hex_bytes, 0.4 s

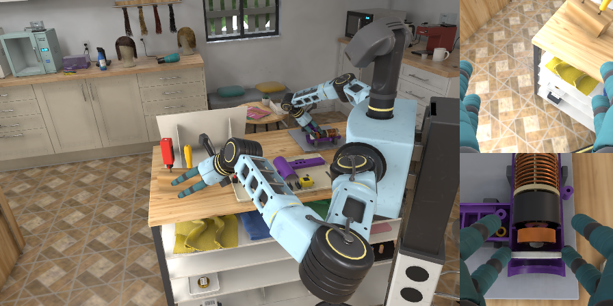R 386 708 1550, 62 77 11, 19 -1 -98, 63, tips 19 -40 131, 19 39 131, -19 32 131, -19 -33 132. L -115 477 778, -55 61 57, 72 0 70, 112, tips 19 66 131, 19 -66 131, -19 -66 131, -19 66 131. Base. Camera 793, -3 46 89, 100 6 0

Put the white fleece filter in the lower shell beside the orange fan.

7EB7FB8108008008006F6800800800800800800800800800800800800800800800800800800000800800800800800800800800800800800800800800800
